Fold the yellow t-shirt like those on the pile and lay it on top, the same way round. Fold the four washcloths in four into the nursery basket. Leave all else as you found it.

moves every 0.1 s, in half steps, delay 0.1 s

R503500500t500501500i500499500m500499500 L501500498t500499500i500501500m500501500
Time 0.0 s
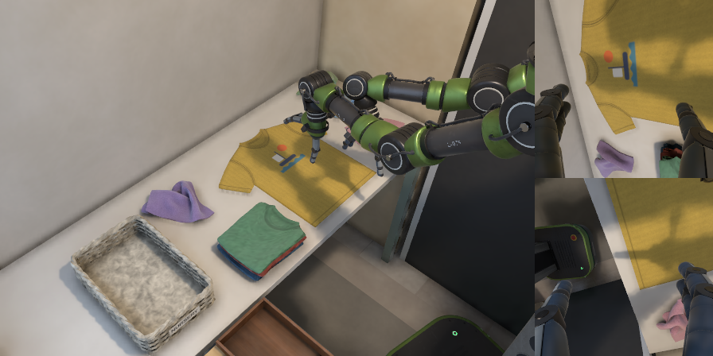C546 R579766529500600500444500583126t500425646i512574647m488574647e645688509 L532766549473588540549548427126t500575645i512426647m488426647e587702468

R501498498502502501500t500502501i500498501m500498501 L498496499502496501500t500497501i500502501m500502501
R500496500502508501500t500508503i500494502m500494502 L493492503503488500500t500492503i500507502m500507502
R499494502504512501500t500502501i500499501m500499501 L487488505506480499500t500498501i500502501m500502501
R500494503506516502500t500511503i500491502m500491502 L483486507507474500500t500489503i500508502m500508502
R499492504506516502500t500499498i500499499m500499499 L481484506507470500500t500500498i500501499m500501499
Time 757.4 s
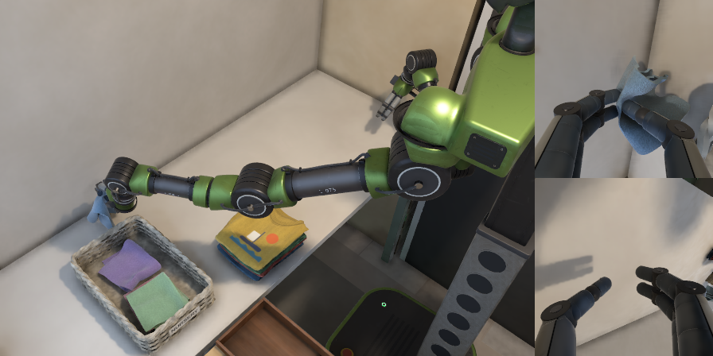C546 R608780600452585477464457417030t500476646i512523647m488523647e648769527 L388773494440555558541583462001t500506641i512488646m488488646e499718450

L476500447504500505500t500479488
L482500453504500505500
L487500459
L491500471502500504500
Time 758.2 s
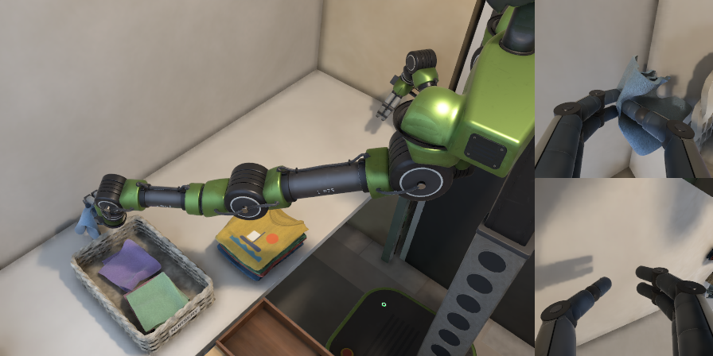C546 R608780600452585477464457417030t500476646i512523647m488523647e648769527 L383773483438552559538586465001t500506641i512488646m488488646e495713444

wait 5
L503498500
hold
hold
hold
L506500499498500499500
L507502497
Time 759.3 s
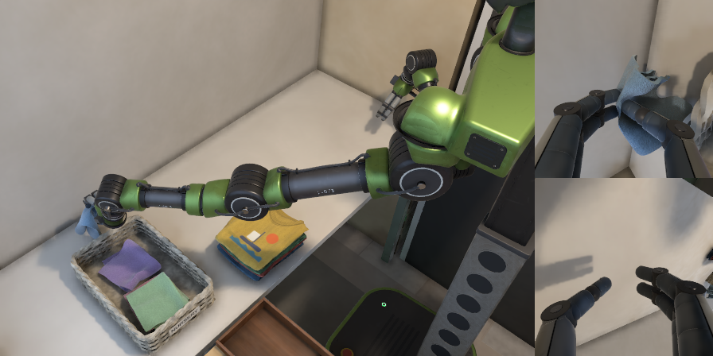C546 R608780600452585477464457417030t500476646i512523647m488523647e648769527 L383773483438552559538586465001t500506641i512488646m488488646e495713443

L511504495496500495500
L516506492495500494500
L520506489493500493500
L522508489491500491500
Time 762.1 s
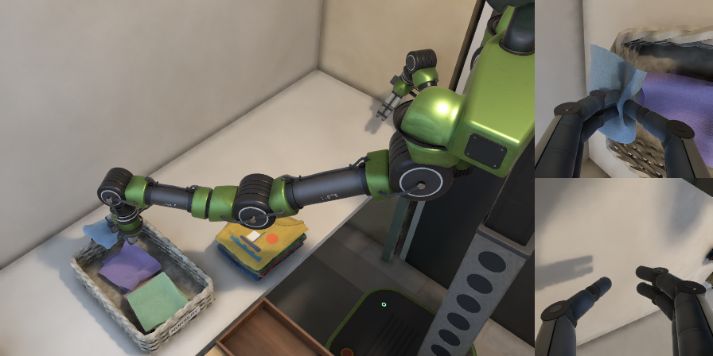C546 R608780600452585477464457417030t500476646i512523647m488523647e648769527 L403781469460584538561555443001t500507642i512489645m488488646e499721444

hold
hold
hold
hold
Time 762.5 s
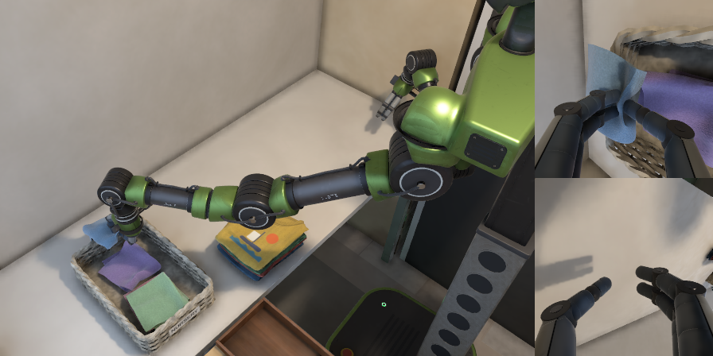C546 R608780600452585477464457417030t500476646i512523647m488523647e648769527 L403781469460584538561555443001t500507642i512489645m488488646e499721444

hold
hold
hold
hold
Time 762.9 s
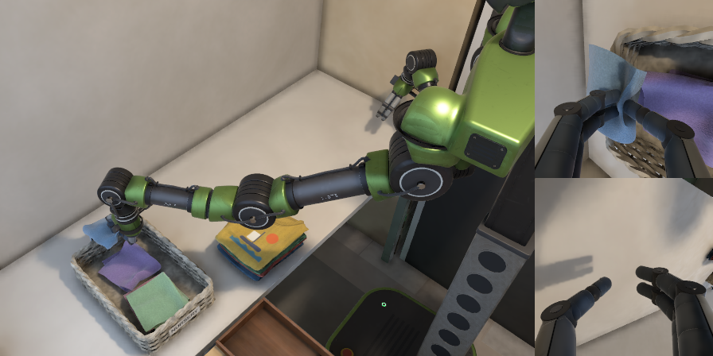C546 R608780600452585477464457417030t500476646i512523647m488523647e648769527 L403781469460584538561555443001t500507642i512489645m488488646e499721444

L502500497498500499500
L506500495
L510500490497500498500
L513502485497500498500
L517502480496500495500
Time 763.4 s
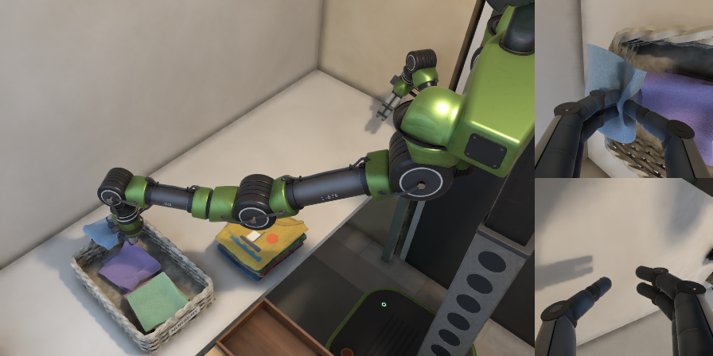C546 R608780600452585477464457417030t500476646i512523647m488523647e648769527 L404781468461584537562554443001t500507642i512489645m488488646e500722443

L520504475495500494500
L522504472495500494500
L525506468493500493500
L525504468493500493500
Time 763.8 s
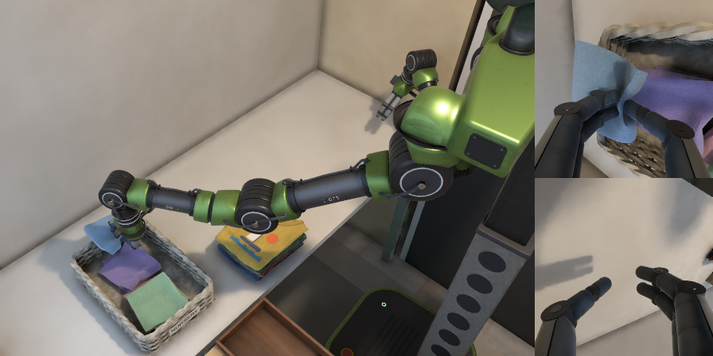C546 R608780600452585477464457417030t500476646i512523647m488523647e648769527 L406782464463586535563551441001t500507642i512489645m488488646e501724442

L525506468493500493500
L525506468493500493500
L525506468493500493500
L523506470493500493500
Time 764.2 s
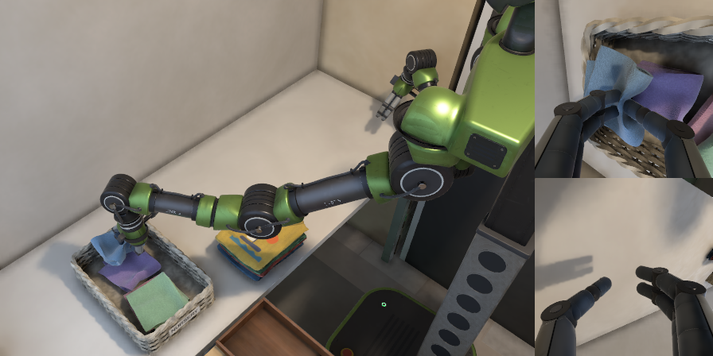C546 R608780600452585477464457417030t500476646i512523647m488523647e648769527 L410783459467589532565546440001t500507642i512489645m488488646e502727441

L521508473495500494500
L519508477495500494500
L518508478495500494500
L517508480
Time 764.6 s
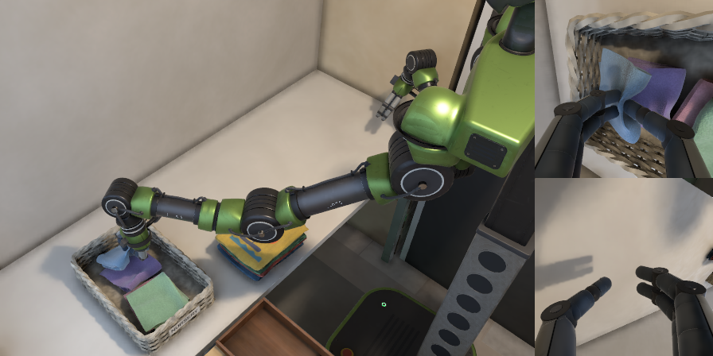C546 R608780600452585477464457417030t500476646i512523647m488523647e648769527 L413784455470591529567542438001t500507642i512489645m488488646e504729440

L515510479495500494500
L515512479
L514512480493500495500
L514512483495500497500
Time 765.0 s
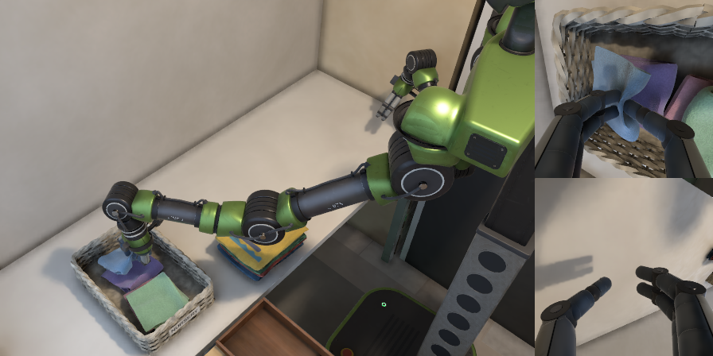C546 R608780600452585477464457417030t500476646i512523647m488523647e648769527 L415786452472592527568539437001t500507642i512489645m488488646e504730439

L513510485495500497500
L511508488
L507506490
hold
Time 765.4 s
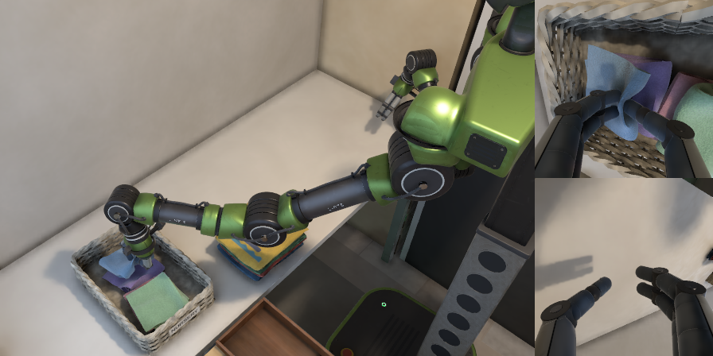C546 R608780600452585477464457417030t500476646i512523647m488523647e648769527 L417787450474593525568536437001t500507642i512489645m488488646e505731438

hold
L504500498
hold
hold
hold
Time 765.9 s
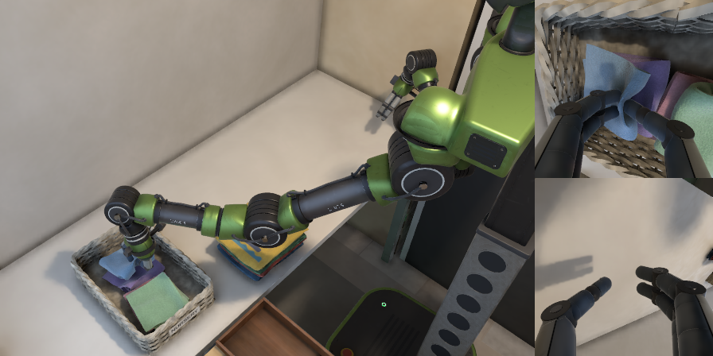C546 R608780600452585477464457417030t500476646i512523647m488523647e648769527 L417788450474593525568536437001t500507642i512489645m488488646e505732438

L501500498
L502504497
L503506495
L506510495
L507514493
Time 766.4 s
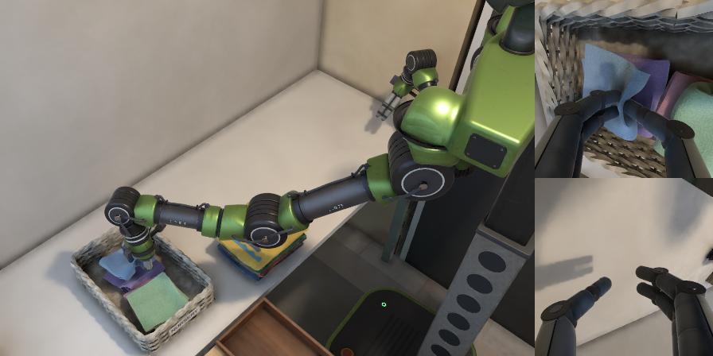C546 R608780600452585477464457417030t500476646i512523647m488523647e648769527 L417788449474593525568536437001t500507642i512489645m488488646e505732438

L509518491
L509518491
L509520491
L507518493
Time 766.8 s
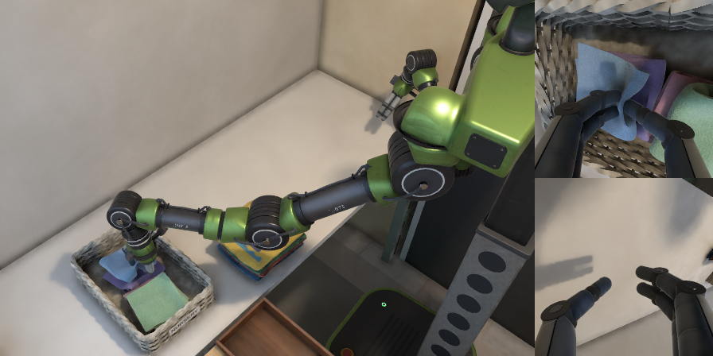C546 R608780600452585477464457417030t500476646i512523647m488523647e648769527 L418791448474593525568536437001t500507642i512489645m488488646e506733437

L507516493
L506512495
L506508495t500478487i500520490m500522489
Lt500479488i500519491m500521490
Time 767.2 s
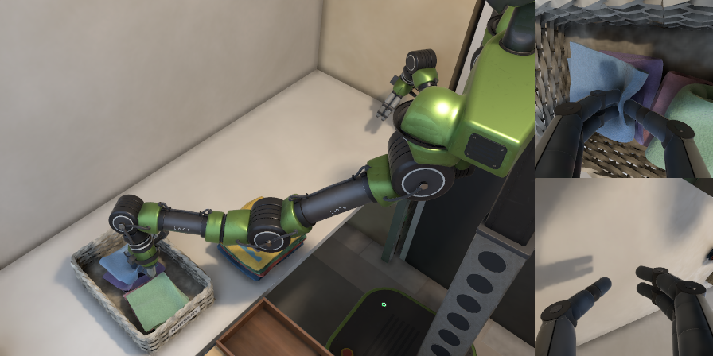C546 R608780600452585477464457417030t500476646i512523647m488523647e648769527 L419793447474593525568536437001t500507642i512489645m488488646e507734437

Lt500482490i500517492m500519491
L504498498t500485493i500514494m500516493
Lt500486494i500513495m500515494
L503496500t500491496i500510496m500511495
Lt500501500i500502499m500503498
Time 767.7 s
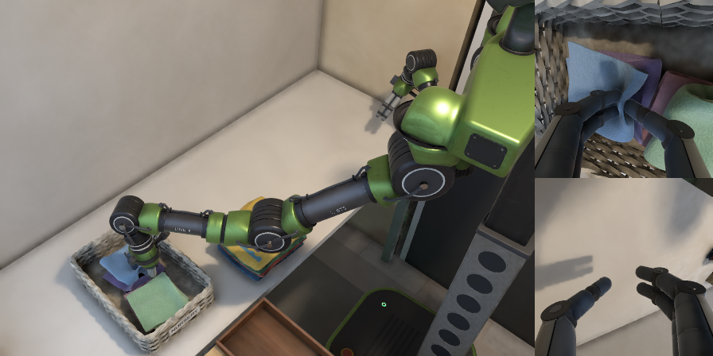C546 R608780600452585477464457417030t500476646i512523647m488523647e648769527 L419793447474593525568536437002t500508642i512489645m488488646e508735437

L503496500t500508503i500496501m500498500
Lt500510503i500493501m500495500
L503496500t500509502i500493501
L501496498t500507501i500493501m500495500
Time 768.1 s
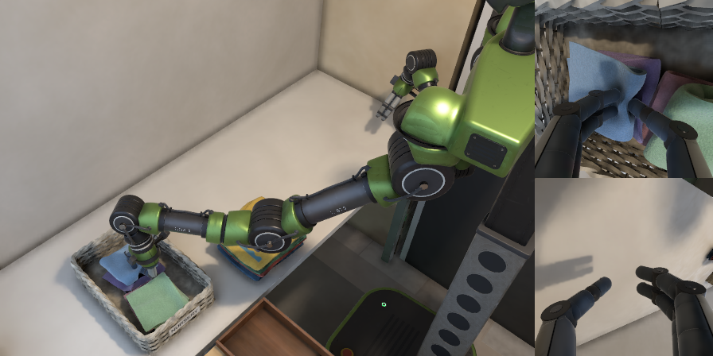C546 R608780600452585477464457417030t500476646i512523647m488523647e648769527 L419793447474593525568536436012t500515645i512486646m488485646e508735437

L501496498t500503500i500497500
L501496498t500503500i500497500m500496500
L503496500
L503496500t500503500i500497500m500496500
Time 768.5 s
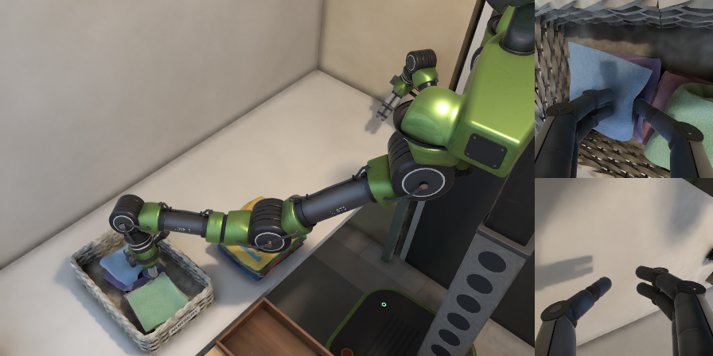C546 R608780600452585477464457417030t500476646i512523647m488523647e648769527 L419793447474593525568536436024t500521646i512480647m488480646e508735437

L503496500
L501496498t500503500i500496500m500496500
L501496498t500503500
L502496497
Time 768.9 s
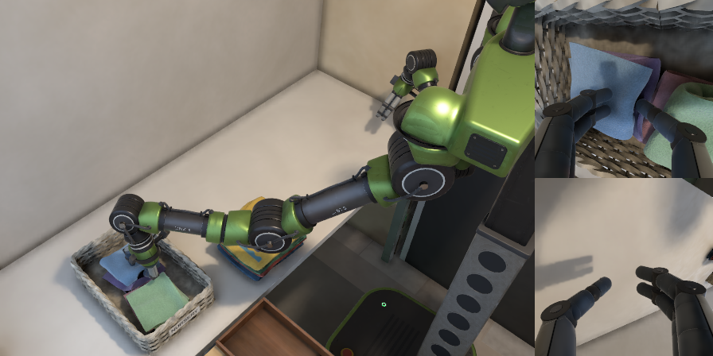C546 R608780600452585477464457417030t500476646i512523647m488523647e648769527 L419792447474593525568536436030t500524646i512477647m488477646e508735437

L504496498
hold
L503498500
hold
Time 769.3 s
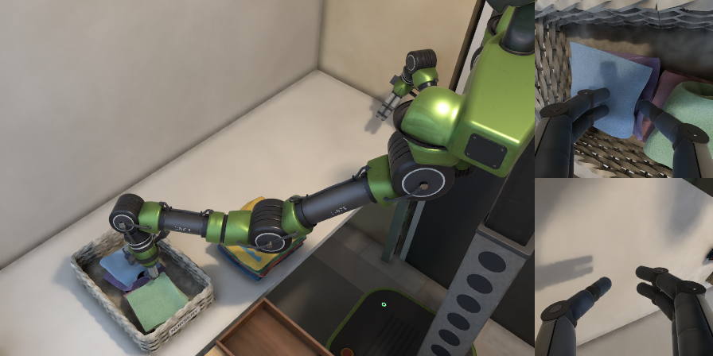C546 R608780600452585477464457417030t500476646i512523647m488523647e648769527 L419792447474593525568536436034t500526646i512475647m488475646e508735437

hold
L501494498504506498500
L501486498506510499500
L501476498509508509500
L503468500512504521500
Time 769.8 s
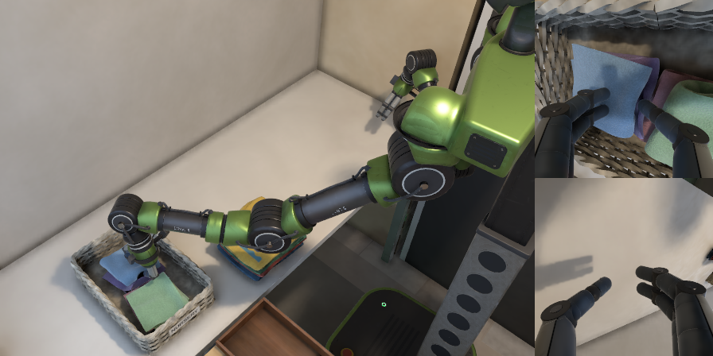C546 R608780600452585477464457417030t500476646i512523647m488523647e648769527 L419790447475593527567537435034t500526646i512475647m488475646e508735436

L504458498515502528500
L504452498516502529500
L503450500516502526500
L502452501516498523500
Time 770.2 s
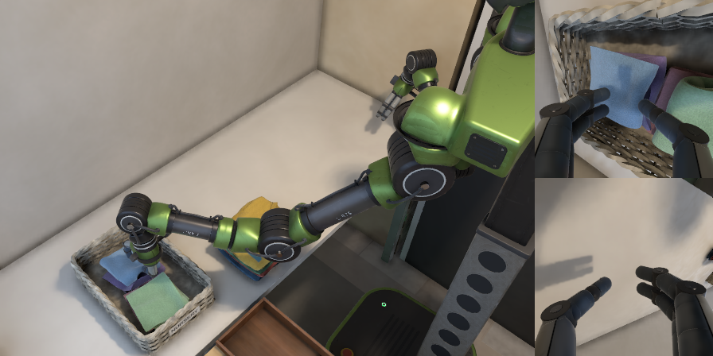C546 R608780600452585477464457417030t500476646i512523647m488523647e648769527 L419784447464587534560550437034t500526646i512475647m488475646e513741434

L499456504513496519500
L497456505514496515500
L493458510514498512500
L489456512515498510500
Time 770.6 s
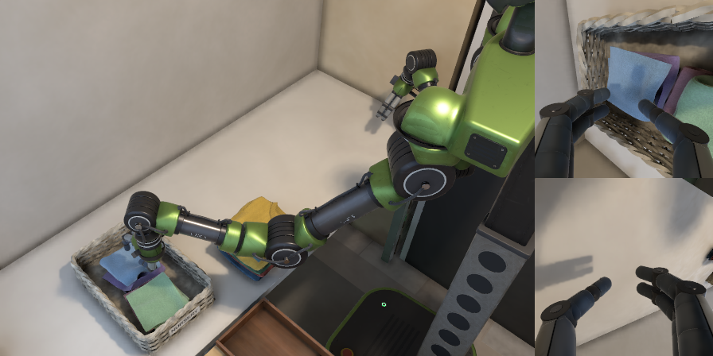C546 R608780600452585477464457417030t500476646i512523647m488523647e648769527 L419777448455580539556560442034t500526646i512475647m488475646e517745433

L487458515513498509500
L486458517513496509500
L485462518513496506500
L486466517511496505500
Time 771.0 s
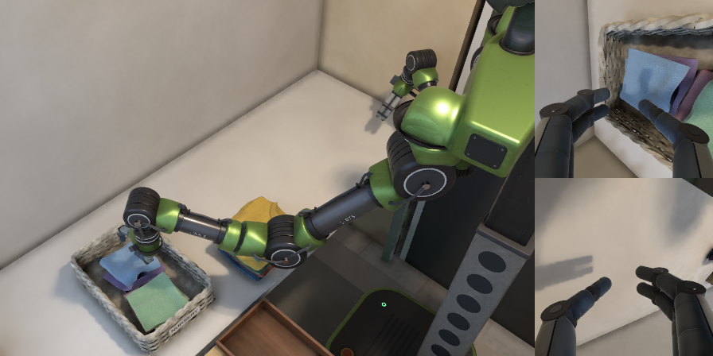C546 R608780600452585477464457417030t500476646i512523647m488523647e648769527 L416771450450575544553566447034t500526646i512475647m488475646e516745432

L490472515
L493482510505500503500
L498488506
hold
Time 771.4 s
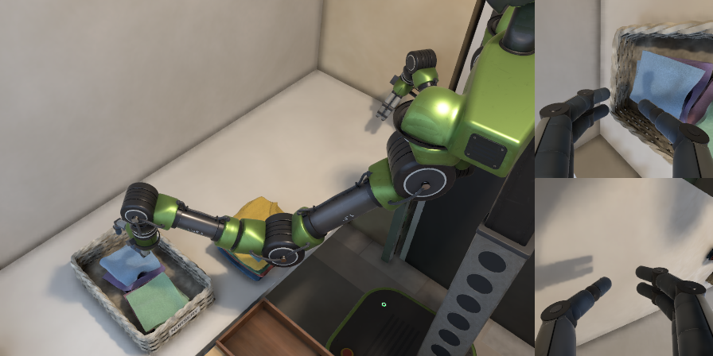C546 R608780600452585477464457417030t500476646i512523647m488523647e648769527 L414767453448572546553569451034t500526646i512475647m488475646e515743433

hold
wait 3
R503490500e499490502 L501490498e499490502
R503474500e499474502 L501474498e499474502
R503454500e498458503 L501454498e497456500
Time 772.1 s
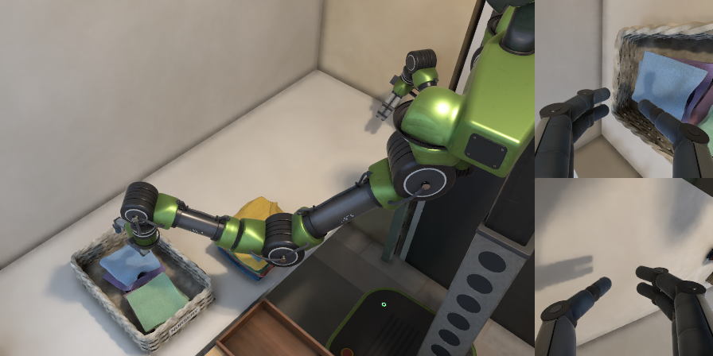C546 R608780600452585477464457417030t500476646i512523647m488523647e648769527 L414766453448572547552570451034t500526646i512475647m488475646e515743433

R503438500e498446506 L503436500e497444500
R501432498e498442506 L503430500e497438500
R501434498e499440504 L503434500e497438500
R501438498e499440502 L501438498e499438502
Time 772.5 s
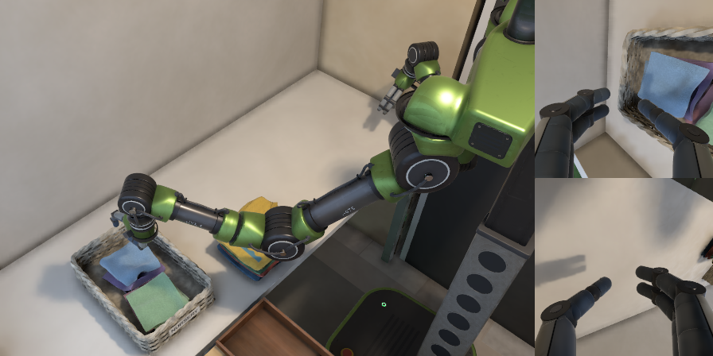C546 R608772600452585477464457417030t500476646i512523647m488523647e647762528 L414758453448572547552570451034t500526646i512475647m488475646e515736433

R503444500e501440498 L501444498e500440500
R503456500e502442494 L501454498e503444500
hold
hold
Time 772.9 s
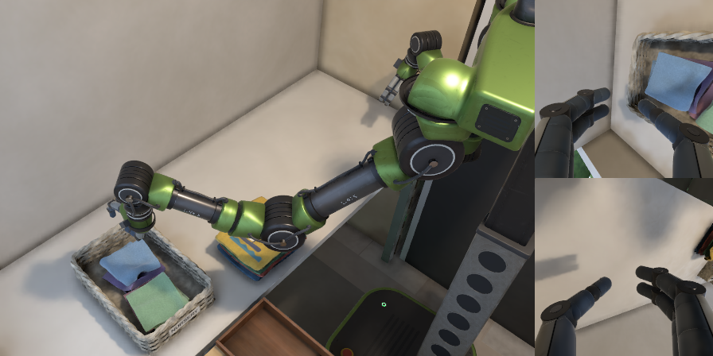C546 R608763601452585477464457417030t500476646i512523647m488523647e647753528 L414749453448572547552570451034t500526646i512475647m488475646e515727433

hold
hold
L501504508497498500500t500501500i500499500m500499500
L502508518496496499500t500503500i500497500m500498500
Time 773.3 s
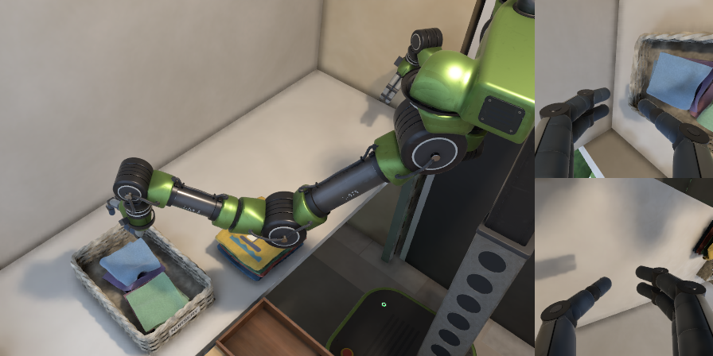C546 R608761600452585477464457417030t500476646i512523647m488523647e648750527 L414748453448572547552570451034t500526646i512475647m488475646e515724433

L501516530493494500500
L498520538493492500500t500503500i500497500m500497500
L499524543492490501500i500498500
L499524546490490503500t500503500i500497500m500497500
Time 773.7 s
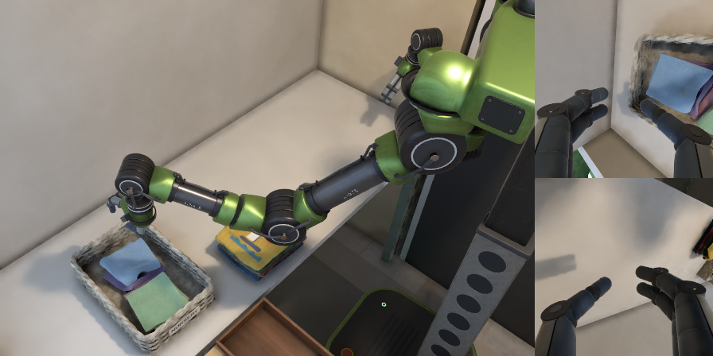C546 R608761600452585477464457417030t500476646i512523647m488523647e648750527 L414750456447573543554568450040t500529646i512472647m488473647e515724435

L502526550489488502500
L502526553488488504500t500503500i500497500m500497500
L504526557488488504500
L506526558487490505500t500503500i500497500m500497500
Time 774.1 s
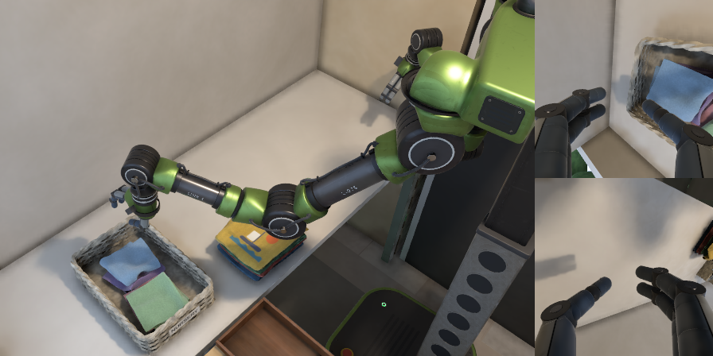C546 R608761600452585477464457417030t500476646i512523647m488523647e648750527 L413754463444575536556566450045t500532646i512470647m488470647e516725440

L507526556487490505500
L508524555488490506500t500503500i500497500m500497500
L509522553488490506500
L510520551490490508500t500503500i500497500m500496500
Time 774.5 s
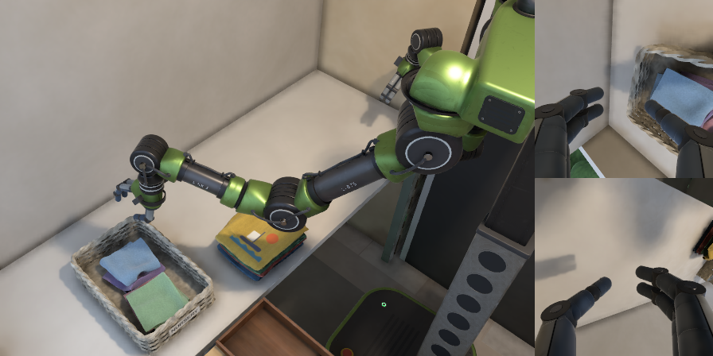C546 R608761601452585477464457417030t500476646i512523647m488523647e648750527 L413758472441576528557564448051t500535646i512467647m488467647e518725446

L510518549490492508500m500497500
R501500498 L512516545490492508500t500503500i500496500m500497500
L511514540493494507500i500497500m500498500
L510512534494496505500
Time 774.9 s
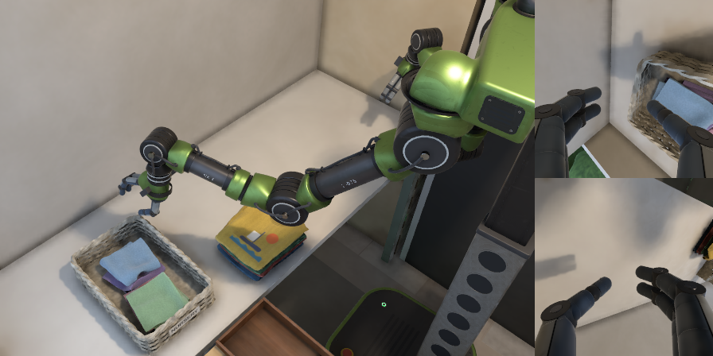C546 R608761600452585477464457417030t500476646i512523647m488523647e648750527 L415761480437575520557563447057t500538646i512464647m488464647e520726451

hold
L505504511498498503500
hold
hold
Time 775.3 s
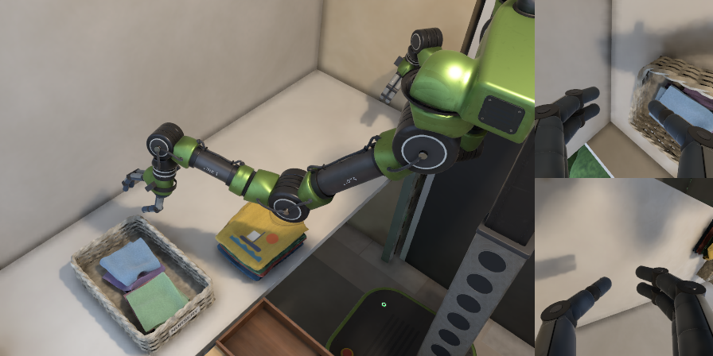C546 R608761600452585477464457417030t500476646i512523647m488523647e648750527 L416762484435574517557563447059t500539646i512462647m488463646e521726453

hold
hold
Rt500498500i500502500m500502500 L510496517t500501500i500499500m500498500
Rt500496500i500504500m500504500 L520494534500500503500t500502500i500498500
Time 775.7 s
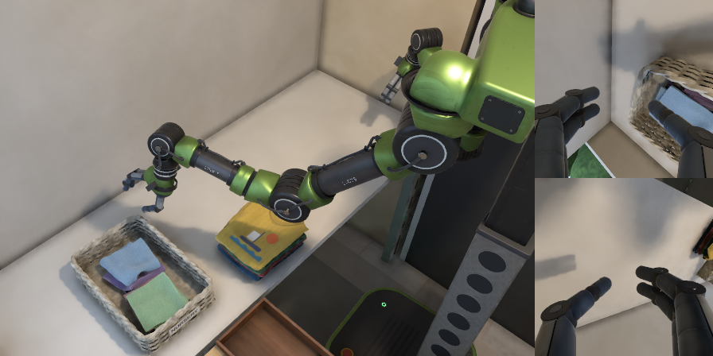C546 R608761600452585477464457417030t500476646i512523647m488523647e648750527 L416762484434573517557563447059t500539646i512462647m488463646e522726453

L531490553502502504500m500498500
R503498500t500497500i500503500m500503500 L537488562504502505500t500502500i500498500m500498500
Rt500498500i500503500m500502500 L545486571505502506500
Rt500497500i500504500m500504500 L550484574505502506500t500502500i500498500m500498500
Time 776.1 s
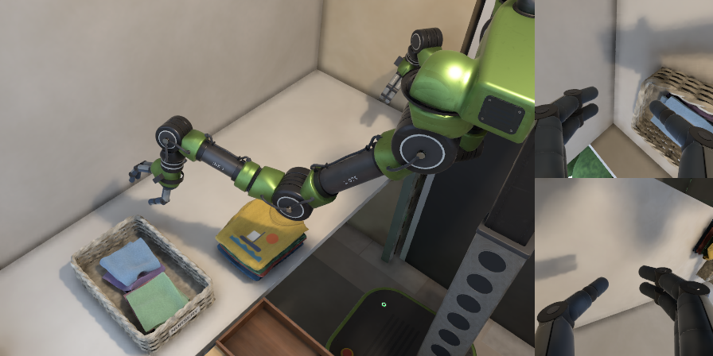C546 R608761600452585477464457417038t500472646i512527647m488527647e648750527 L420761492433572518555565447063t500541646i512460647m488461646e524728456

R501498498i500503500m500503500 L557484579506502509500
R501496498t500497500i500503500m500504500 L562484583506502509500t500502500i500498500m500498500
Rt500497500i500502500 L568484584507502507500m500498500
R501496498t500496500i500503500m500503500 L574482586507502507500t500502500i500498500m500498500
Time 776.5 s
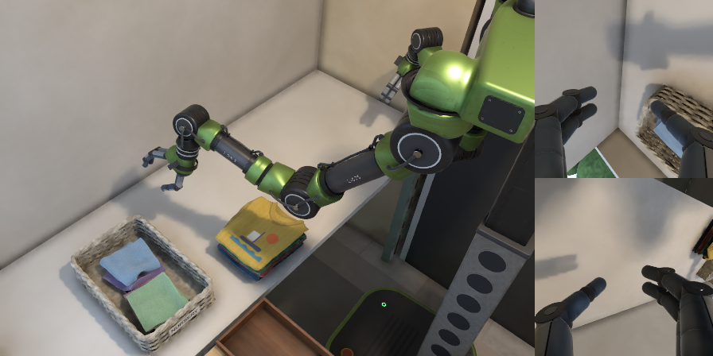C546 R608761600452585477464457417044t500469646i512530647m488530647e648750527 L428758504430568521552568449067t500543646i512459647m488459646e529730459

R501496498i500503500m500503500 L579482585509502509500m500498500
R501494498t500497500i500504500m500503500 L584482586509504509500t500502500i500498500m500498500
Rt500497500m500503500 L589482585510504507500i500498500
R501494498t500496500i500504500m500504500 L595482584510504507500t500502500i500498500m500498500
